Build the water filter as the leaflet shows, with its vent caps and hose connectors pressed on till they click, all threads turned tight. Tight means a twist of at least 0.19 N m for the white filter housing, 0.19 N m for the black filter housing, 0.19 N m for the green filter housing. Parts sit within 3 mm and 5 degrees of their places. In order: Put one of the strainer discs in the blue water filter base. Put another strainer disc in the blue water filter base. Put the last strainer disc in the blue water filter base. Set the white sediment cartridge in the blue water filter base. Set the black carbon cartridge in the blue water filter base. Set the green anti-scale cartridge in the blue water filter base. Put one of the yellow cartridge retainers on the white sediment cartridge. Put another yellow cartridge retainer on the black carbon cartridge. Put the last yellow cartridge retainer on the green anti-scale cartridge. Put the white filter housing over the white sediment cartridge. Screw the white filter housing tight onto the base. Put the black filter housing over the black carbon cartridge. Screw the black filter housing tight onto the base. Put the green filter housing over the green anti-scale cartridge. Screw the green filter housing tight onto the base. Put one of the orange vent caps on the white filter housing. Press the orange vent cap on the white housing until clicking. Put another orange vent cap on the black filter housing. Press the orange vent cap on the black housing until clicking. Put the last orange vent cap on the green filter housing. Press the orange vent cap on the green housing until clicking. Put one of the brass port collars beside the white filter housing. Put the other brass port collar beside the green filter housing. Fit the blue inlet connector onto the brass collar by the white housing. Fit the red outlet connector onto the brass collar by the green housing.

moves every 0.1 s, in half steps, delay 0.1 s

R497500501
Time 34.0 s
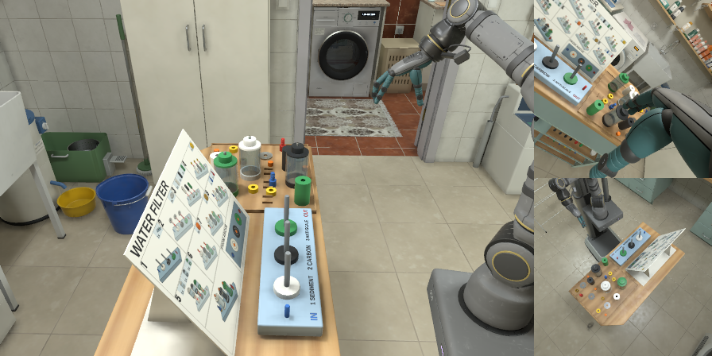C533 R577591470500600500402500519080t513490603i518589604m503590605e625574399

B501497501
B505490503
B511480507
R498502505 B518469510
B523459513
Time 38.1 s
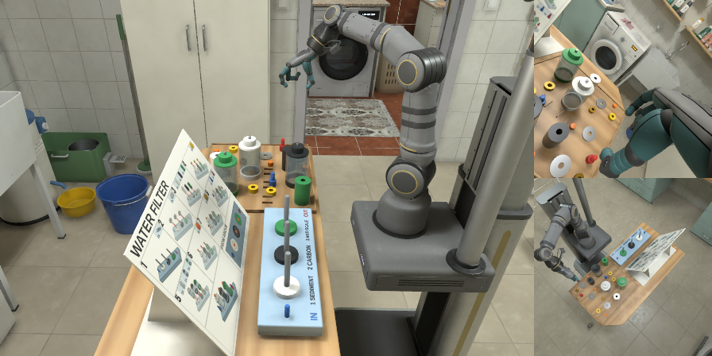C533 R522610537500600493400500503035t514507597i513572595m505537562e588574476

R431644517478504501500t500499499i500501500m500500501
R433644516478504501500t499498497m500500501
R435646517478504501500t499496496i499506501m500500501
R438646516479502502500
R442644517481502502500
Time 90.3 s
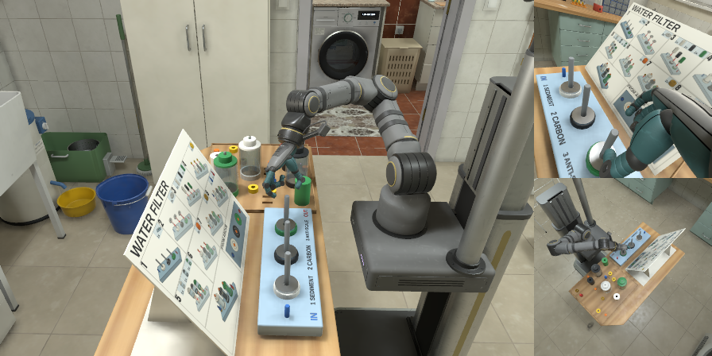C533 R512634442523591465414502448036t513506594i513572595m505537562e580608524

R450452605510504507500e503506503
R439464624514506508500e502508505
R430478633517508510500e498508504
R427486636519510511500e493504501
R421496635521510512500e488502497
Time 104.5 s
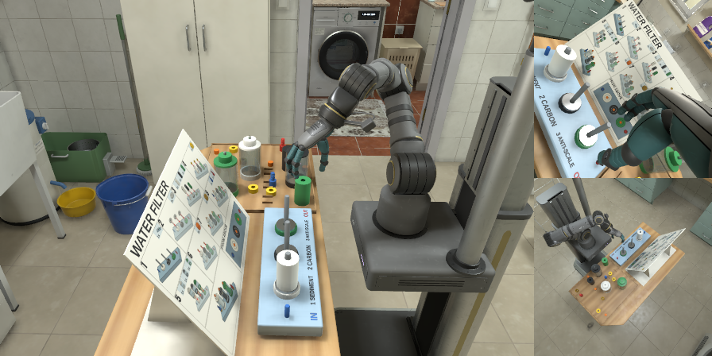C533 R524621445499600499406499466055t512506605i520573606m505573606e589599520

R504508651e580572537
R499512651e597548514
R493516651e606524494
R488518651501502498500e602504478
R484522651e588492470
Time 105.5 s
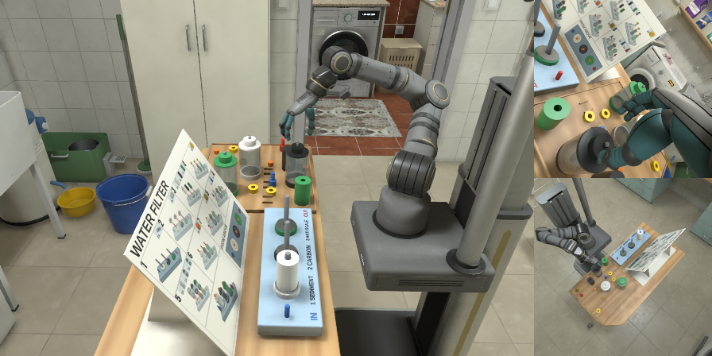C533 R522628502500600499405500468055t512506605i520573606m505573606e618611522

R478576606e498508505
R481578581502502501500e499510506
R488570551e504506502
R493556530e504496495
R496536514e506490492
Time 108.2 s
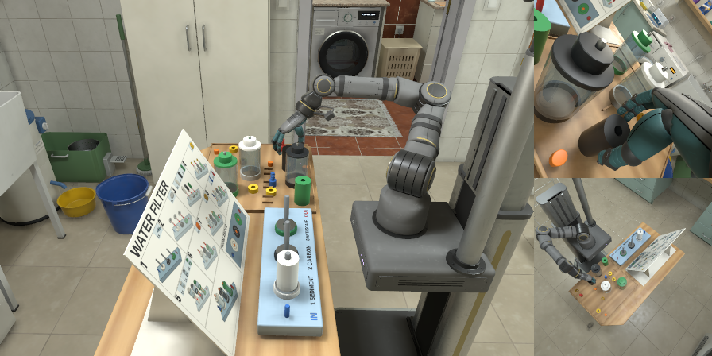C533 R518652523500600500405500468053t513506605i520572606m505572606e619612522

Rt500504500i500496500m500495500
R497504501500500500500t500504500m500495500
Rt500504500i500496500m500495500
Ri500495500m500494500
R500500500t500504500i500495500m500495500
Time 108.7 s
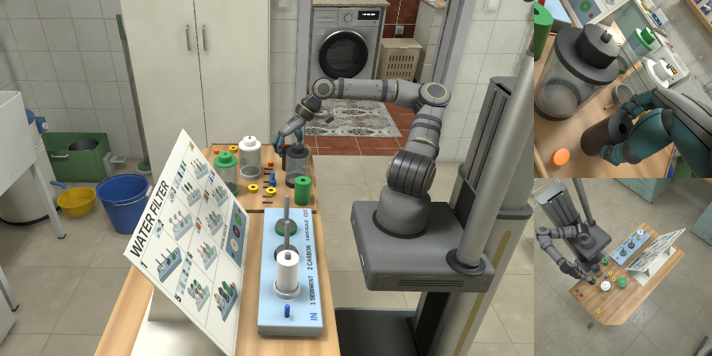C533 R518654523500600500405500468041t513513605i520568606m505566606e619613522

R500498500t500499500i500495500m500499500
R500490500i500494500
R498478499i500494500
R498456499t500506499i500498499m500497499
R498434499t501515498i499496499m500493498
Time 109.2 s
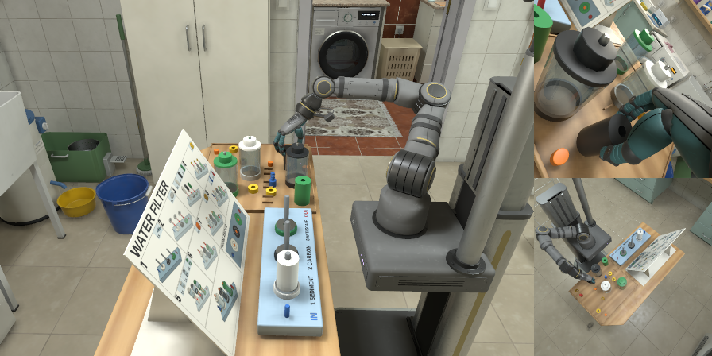C533 R518652523500600500405500468039t512511605i520561606m505564606e619613522

R498404499t502522496i499493498m500490497e487476494
R499380497i499491498e480468491
R498362490t502520496i499489498m500489497e475462488
R497356477e471454482
R494364445e473448477
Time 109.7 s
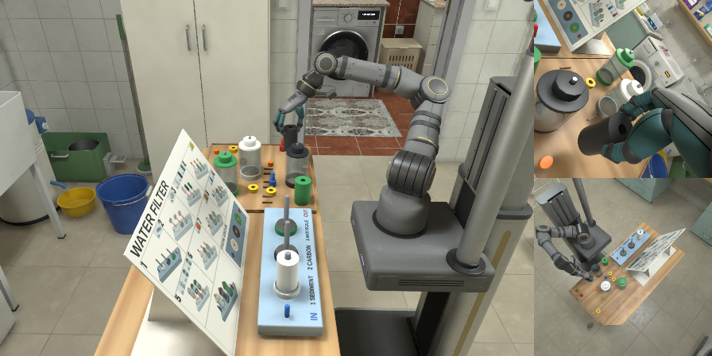C533 R518633523500600500405500468035t513514605i520561605m506562605e617608520

R493380413500502500500e478446470
R492406382e484448467
R492430364e490452465
R490452353e491456463
R491468346e489458462
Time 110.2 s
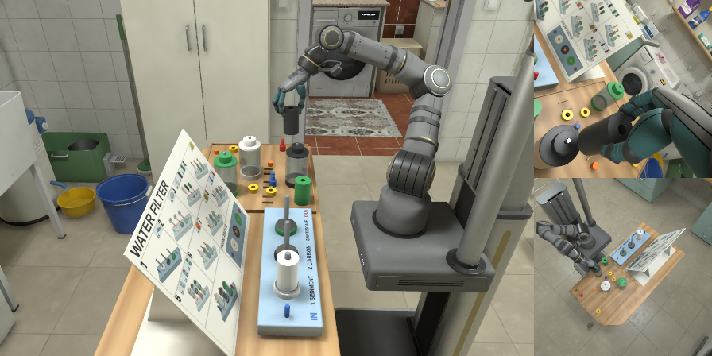C533 R517613505500600500405500469035t513514605i521561606m506562605e613598515

R491480342498502499500e486460463
R491490342
R490498339
R489504341
R490510339e469458453
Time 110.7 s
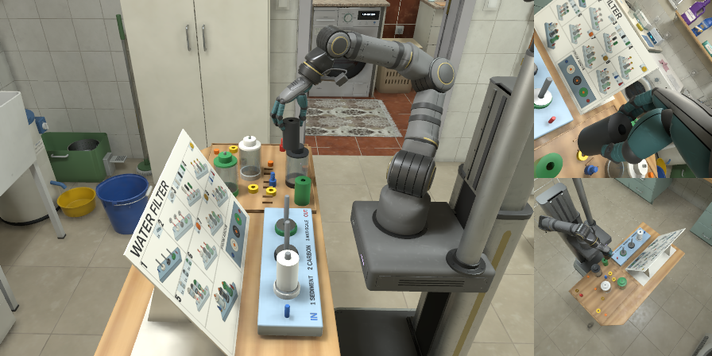C533 R515609475500600500405500470035t513514605i521561606m506562605e610590508

R491514342e464458448
R491518342e462458443
R491522342500502500500e459458435
R490526344
R491530346
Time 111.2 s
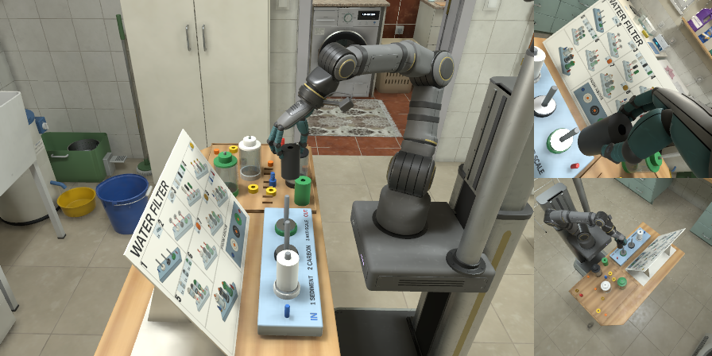C533 R513612445500600501404500470035t513514605i521561606m506562605e603581497

R491532360
R494532378497500501500
R494530407
R497526435
R498518462t502518496i498492498m499492498
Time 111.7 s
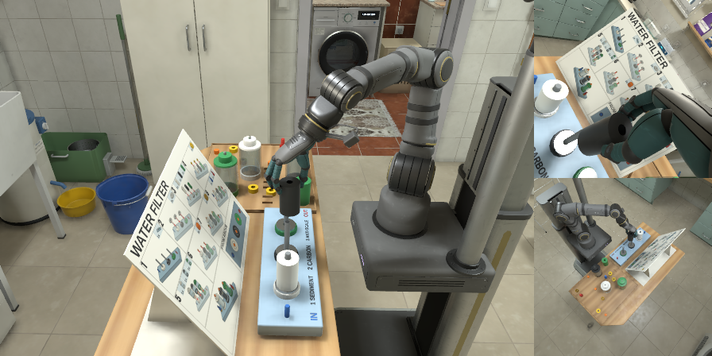C533 R512618421500600500404500471035t513514605i521561606m506562605e596575483

Rt502515497i499493498m500493498
hold
hold
hold
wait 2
R498498504
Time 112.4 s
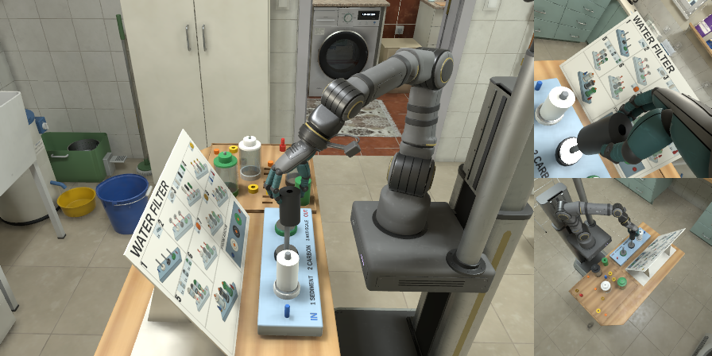C533 R512620417500600500404500471035t514513605i521561605m506562605e594575480

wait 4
R499496502502500501500
R499492502505500502500
R497490501507500503500t500515497
R497492501511500505500
R496498500511500505500
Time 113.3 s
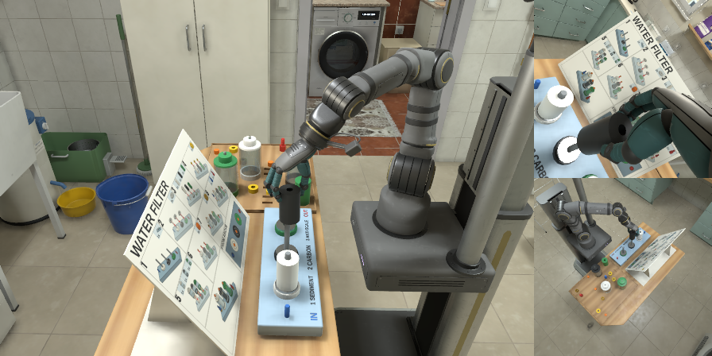C533 R511619417499600502404499471036t513513604i521561605m506562605e594575479

R497504501509500504500
R497506501
hold
hold
hold
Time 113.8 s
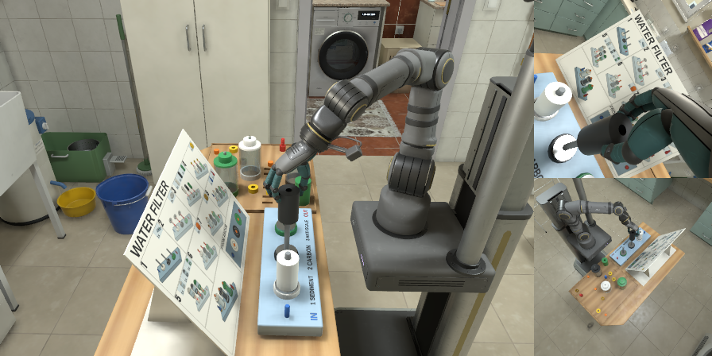C533 R511620417497600507404499471035t513513604i521561605m506562605e594574478

hold
R497500501502500501500
R497502501
R497506501
R499510502
R499512502
R499512502
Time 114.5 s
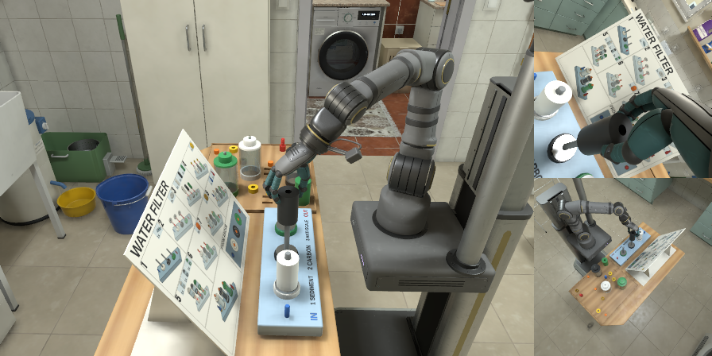C533 R511621417496600508404499471035t513513604i521561605m506562605e594574478

R499512502
R499514502
R499520502
R499526502
R499538502
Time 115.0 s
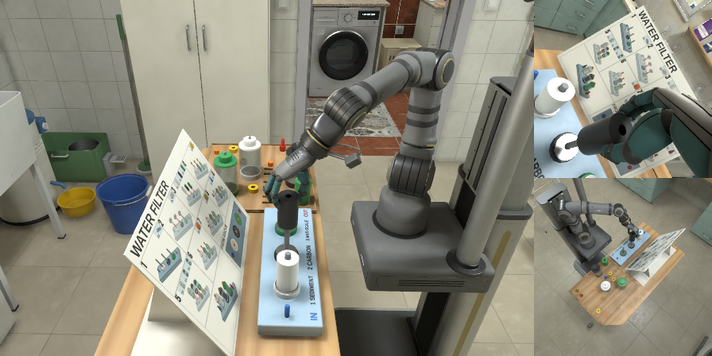C533 R511624417496600508404499471035t513513604i521561605m506562605e594574478

R497550501
R499562502
R499570502
R499570502
R499564502
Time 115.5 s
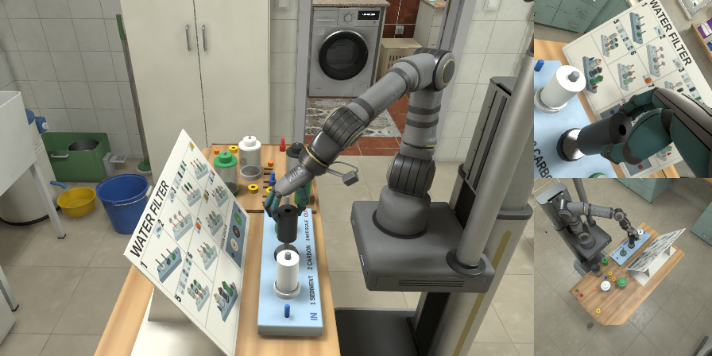C533 R511634417496600508404499471035t513513604i521561605m506562605e594574477

R499552502
R499538502
R499522502
R499512502
hold
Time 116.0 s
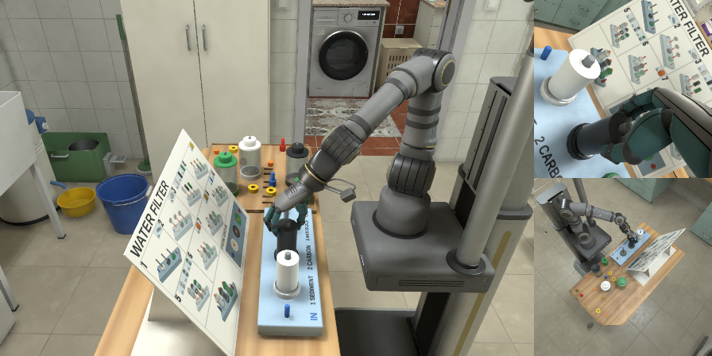C533 R511643418496600508404499471035t513513604i521561605m506562605e593574474

Rt502515497
hold
hold
Rt501508499i499497499m500496499
R499498502500498500500t499500500i500499500m500500501
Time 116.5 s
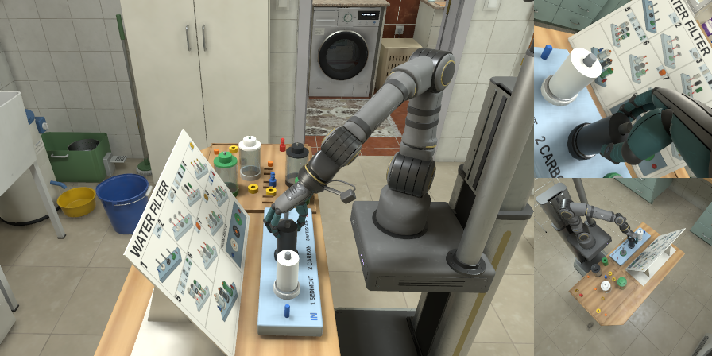C533 R511643417496600508404499471036t514513604i521561605m506562605e593574474

Rt499499500i500501500m500501500
R499496502500496500500t499499500i500502500m500502500
R499486502t500498500i500502500m500502499
R499472502t500498500i500503500m500503500
R497452501t500494500i500508500m500507500
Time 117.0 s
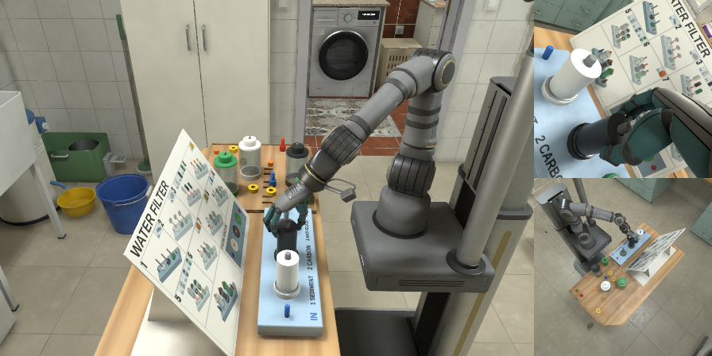C533 R511642418496600508405499469041t513511604i521564605m506565605e593574475

R499434502500498500500t500496500e502502521
R506430516501496498500e508506536
R517432536499492497500
R528448570499484497500t500499500i499502500m500502500
R537466598496476498500
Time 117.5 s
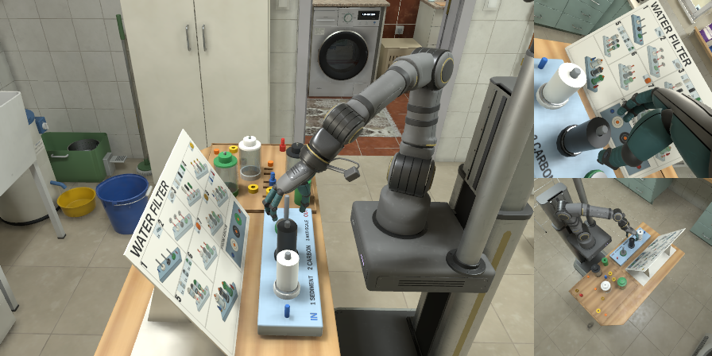C533 R512631420496600508406499467052t513507604i521571605m506571605e594575479

R542484620496468498500
R542500634495460496500e550570637
R539514636495456496500e542584635
R533524636496452494500e531596629
R526532635496450494500e525602615
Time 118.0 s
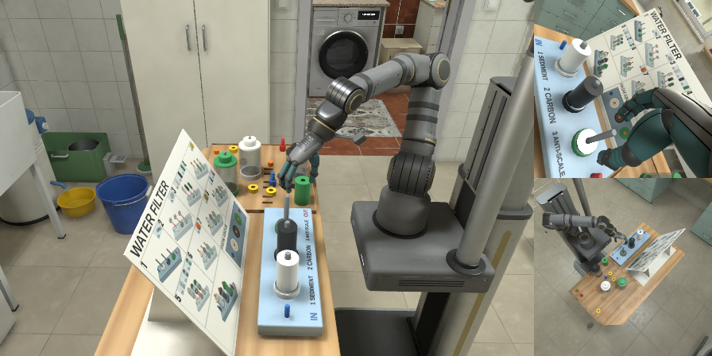C533 R520629443496600504416499447054t513506604i520573605m506572605e604584502

R522538635496450494500e519606599
R518546634496454494500e517604583
R515554630498458495500e516598567
R511558615500466496500e515584549
R507558596500474496500e516556527
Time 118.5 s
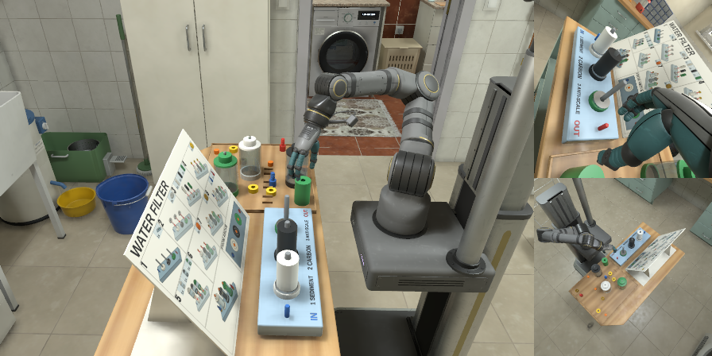C533 R524636468499600500436499424054t513506604i520573605m506573605e608604521

R502552567e517528510
R501544542501490498500e516506499
R501528522
R499516511
hold
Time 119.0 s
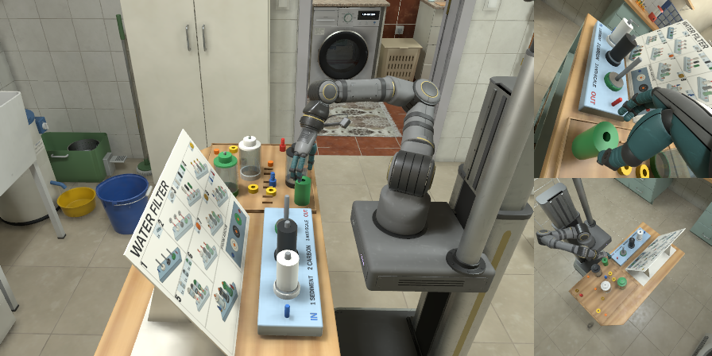C533 R526645479500600500444500417054t513506604i520573605m506573605e611611524

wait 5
R498500499
hold
hold
R498508499
R498516499
R498528499
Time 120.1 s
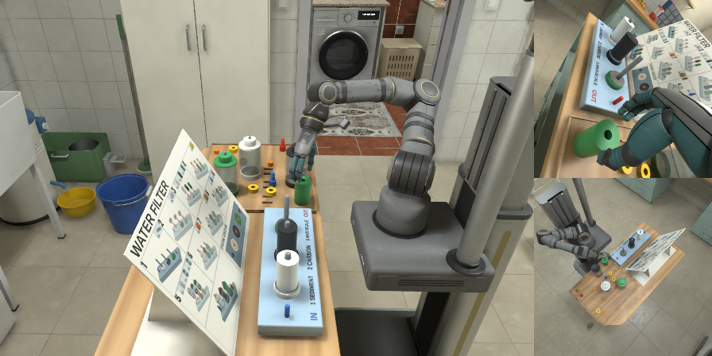C533 R525646479500600500444500417054t513506604i520573605m506573605e612611524

R498534499
R498536499
R498534499t500503500i500497500m500497500
R500526500500498500500t500504500m499498500
R499516502t500509499i500495500m499496499
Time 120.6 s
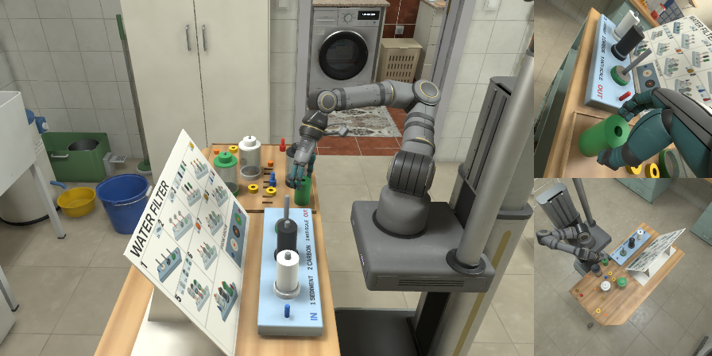C533 R525652479500600500444500417052t513507604i520571605m506571605e612612524

R499508502t500504500i500496500m500496500
R498504499500502500500t500504500i500495500m500495500
R498502499t500504500i500495500m500496500
Rt500504500i500495500m500495500
Rt500499500i501500500m500495500
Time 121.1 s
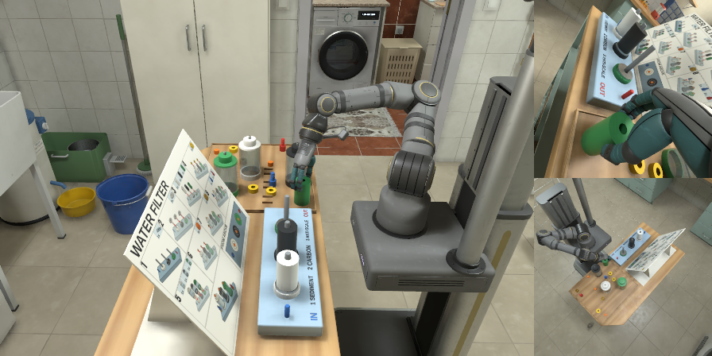C533 R525654479500600500443500418038t513513604i520565605m505564605e612612525

Rt500499500m500501500
R500490500t500508499i500497499m500498499
R498478499t501515498i499493499m500496499
R498458495t500509499i499496500m500496499
R495440487t501509499i499495500m500495499e486488498
R491420467t501510498i499494499m500494498
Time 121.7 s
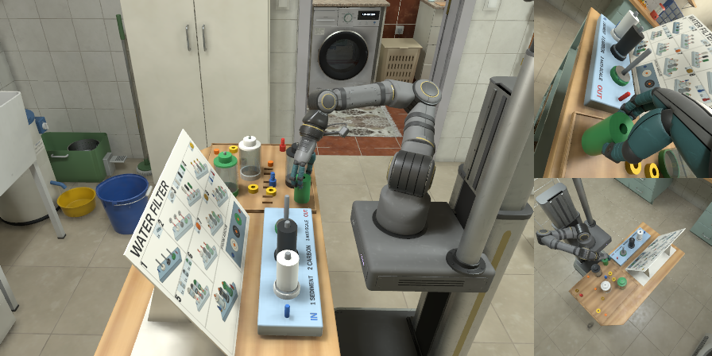C533 R525650478500600500443500418036t513515604i520564605m505564605e612611524

R487406448t501512498i499493499m500493498
R481398425500502500500t501515497i499492499m500492498
R477396410t501517497
R471400399498504499500t501518496i499492498m500492498
R468404393498504499500e434430457
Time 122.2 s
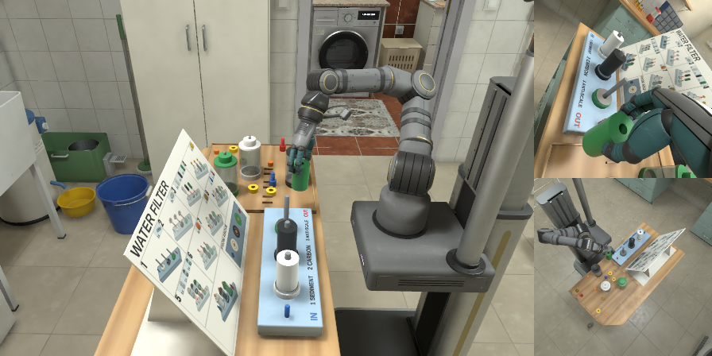C533 R522633467500600501443501418035t513516604i520563605m505564605e606604522

R462414390t501517496e431432449
R459426391500504500500e431436444
R460450400
R464470415
R473496439
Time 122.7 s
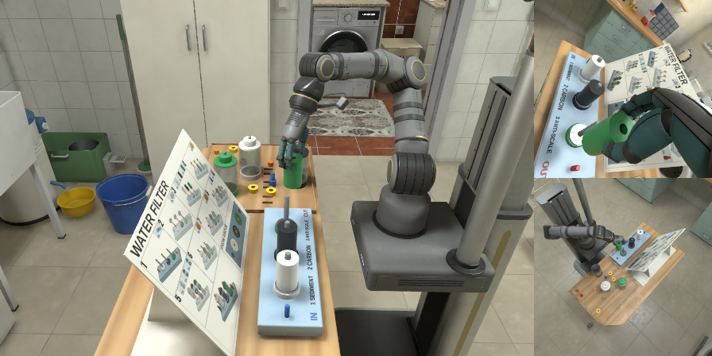C533 R515618447501600501441501420035t513516604i520563605m505564605e593591512

R482512463
R490516482
hold
hold
R498502499
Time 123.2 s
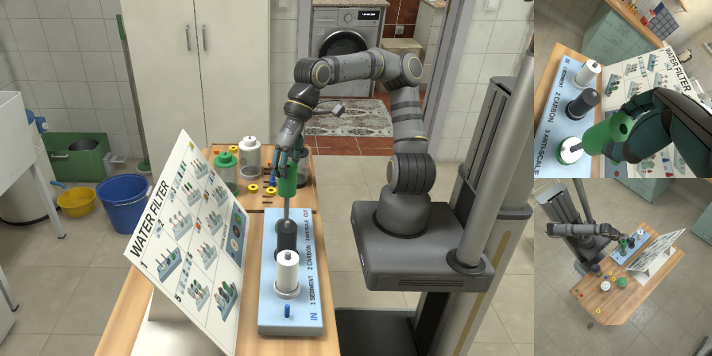C533 R512620441501600501440501420035t513516604i520563605m505564605e589587507

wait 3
R499500502
R501504503
R501508503
R500510500
R500512500
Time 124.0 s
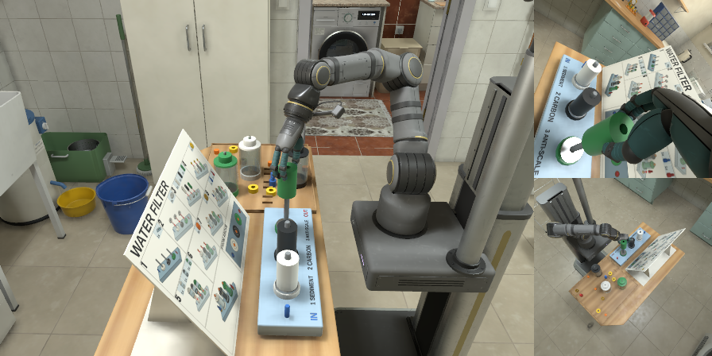C533 R512620441500600500440501420035t513516604i520563605m505564605e589587508

R498512499
R499514502
R499518502
R499526502
R499538502
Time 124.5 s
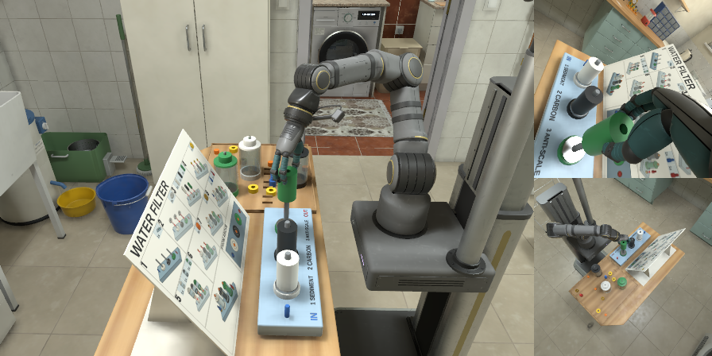C533 R513623441500600501441501420035t513516604i520563605m505564605e589587508

R499550502
R499562502
R500570500e496508509
R497570501
R498564499
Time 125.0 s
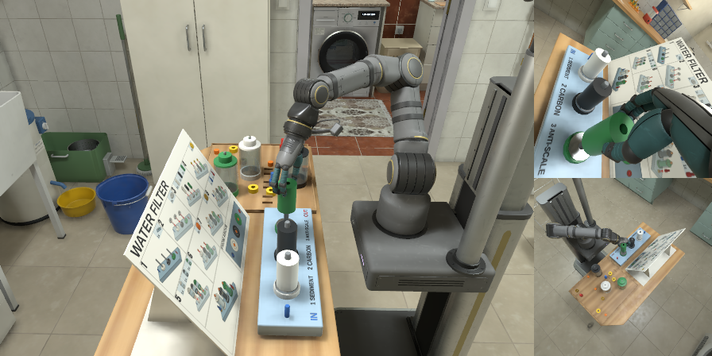C533 R513632441500600500440501420035t513516604i520563605m505564605e589588509

R499552502
R500540500
hold
hold
hold
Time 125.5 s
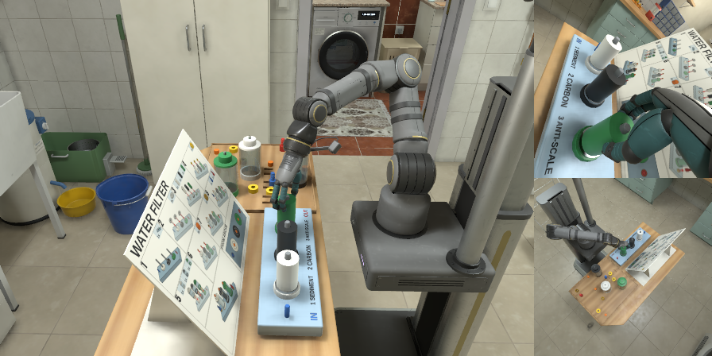C533 R512642441500600500440501420035t513516604i520563605m505564605e588589509

hold
R499500502
hold
Rt500513498i500494500m500494499
R499500502500502500500t500504500i500498500m500498500
Rt500499500i500501500m500501500
R500498500500504500500t500499500
